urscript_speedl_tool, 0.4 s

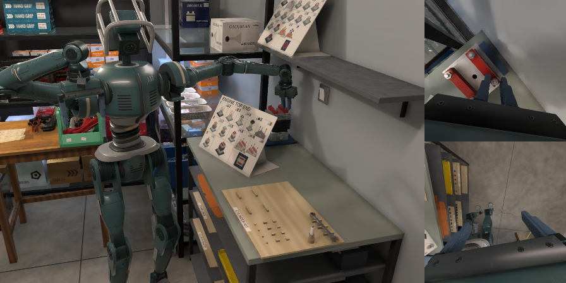R -411 424 1176, 0 100 0, -82 0 -57, 110. L 409 639 1971, 16 97 20, 79 -1 -61, 21. Base. Camera 842, 0 40 92, 100 -1 0

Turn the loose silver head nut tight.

speedl(in_tool([0.000, 0.000, 0.000, 0.00, 0.00, 0.00]), a=5) # right
rq_move(0) # right
speedl(in_tool([-0.002, 0.001, 0.001, 0.31, 0.00, -1.07]), a=5) # left
rq_move(229) # left
set_base([0.000, 0.000, 0.000])
